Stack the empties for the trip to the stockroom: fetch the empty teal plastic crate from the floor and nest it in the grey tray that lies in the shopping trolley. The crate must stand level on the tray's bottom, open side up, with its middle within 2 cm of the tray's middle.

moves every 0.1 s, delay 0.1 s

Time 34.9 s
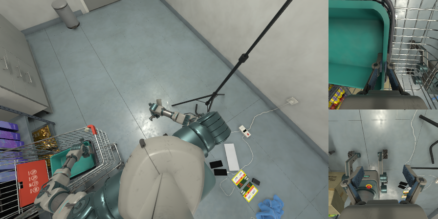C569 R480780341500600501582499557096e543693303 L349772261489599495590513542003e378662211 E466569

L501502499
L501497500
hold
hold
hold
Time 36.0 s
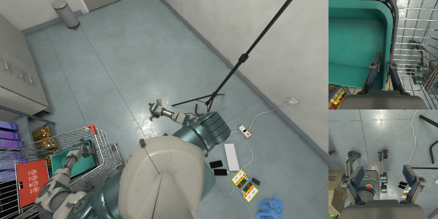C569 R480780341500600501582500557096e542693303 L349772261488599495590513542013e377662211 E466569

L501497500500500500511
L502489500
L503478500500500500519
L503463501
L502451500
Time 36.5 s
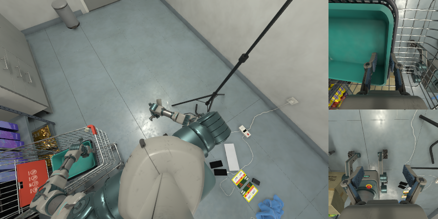C569 R480780341500600501582500557096e543693303 L349766261488599495590513542032e376659208 E466569

L501445500
L500444500
L500445500
L501444500
L501444499e492473487
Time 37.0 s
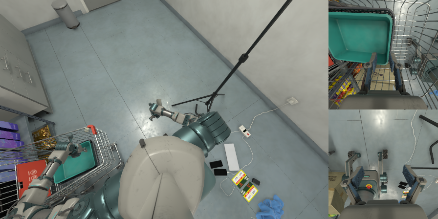C569 R480780341500600501582499557096e542693303 L349736261488599495590513542032e369644196 E466569

L501444500e494474488
L501444500e496477489
L501446500
L501455499
L500465500
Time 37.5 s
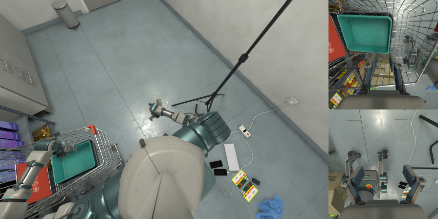C569 R480780341500600501582499557096e542693303 L349707261488599495590513542032e366630189 E466569

L501481501
hold
L501498500
hold
hold
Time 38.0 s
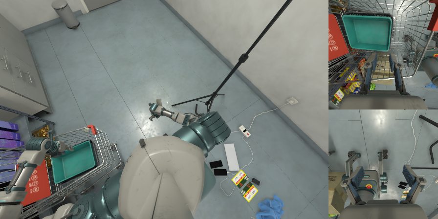C569 R480780341500600501582500557096e542693303 L349701261488599495590513542032e366627187 E466569

hold
hold
hold
hold
hold
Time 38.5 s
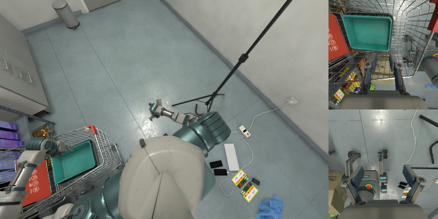C569 R480780341500600501582500557096e542693303 L349701261489599495590513542032e366627187 E466569

hold
hold
hold
hold
hold
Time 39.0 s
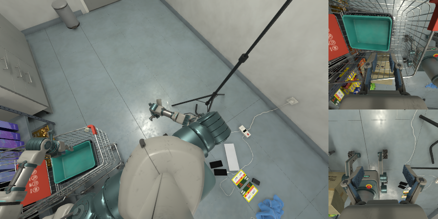C569 R480780341500600501582500557096e542693303 L349701261489599495590513542032e366627187 E466569

done
